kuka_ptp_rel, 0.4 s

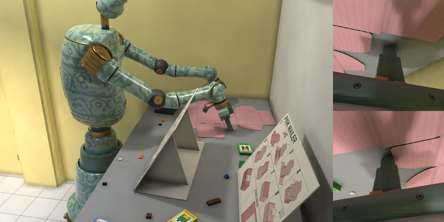R joints 58 -2 -17 50 27 -92 50, 690 -179 815, 39 -11 -91, 14 99 -6, 0. L joints 63 4 -25 40 35 -71 28, 735 195 816, 52 -1 -85, 9 100 4, 0. Torso joints 299. Base. Camera 371 -1537 1495, 0 92 -39, 100 -1 -1

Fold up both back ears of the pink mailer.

R: PTP_REL {A1 1.25, A2 -1.65, A3 -0.54, A4 -2.52, A5 -0.93, A6 1.19, A7 0.95}
R: GRIP(0.4)
L: PTP_REL {A1 -1.07, A2 -0.02, A3 0.18, A4 2.85, A5 -0.09, A6 -2.13, A7 1.62}
L: GRIP(0.3)
SET_base({forward -0.1, left -0.1, turn_left -0.04})
